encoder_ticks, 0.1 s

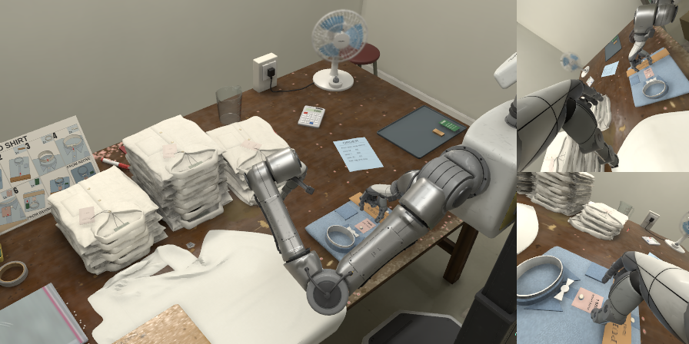R joints 8 11 -68 115 -22 -87 78, 394 57 78, 1 21 -98, 100 -7 0, 37, tips 13 14 134, 16 88 136, 6 46 80, -11 44 71. L joints 4 53 25 114 -94 94 126, 447 399 342, 23 7 -97, -39 92 -3, 104, tips 9 10 133, 25 -112 135, 6 -113 135, -11 -113 131. Torso joints 823. Base. Camera -369 1155 1373, 60 -47 -65, -61 -79 0
2137,2176,1270,3355,1799,1062,2937,37,13,14,134,16,88,136,6,46,80,-11,44,71,2092,2645,2336,3341,983,3123,3478,104,9,10,133,25,-112,135,6,-113,135,-11,-113,131,823,0,0,2048

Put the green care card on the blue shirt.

2130,2186,1287,3384,1796,1041,2935,38,13,13,134,16,88,136,7,47,79,-11,44,70,2093,2645,2336,3341,983,3123,3479,104,9,10,133,25,-112,135,6,-113,135,-11,-112,131,823,0,0,2048
